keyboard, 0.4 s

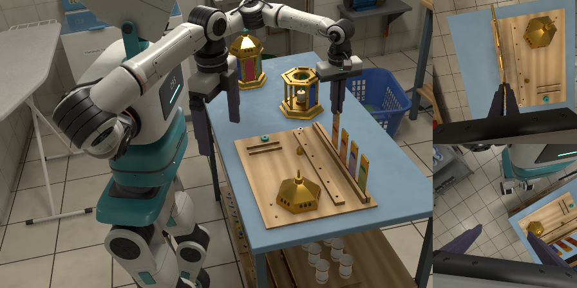R -52 580 855, 0 100 0, 50 0 87, 128. L 301 789 1242, 0 100 0, -98 0 -18, 6. Base. Camera 982, -6 58 81, 99 10 0

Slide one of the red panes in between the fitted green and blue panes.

L> d22 r58 w60 x6
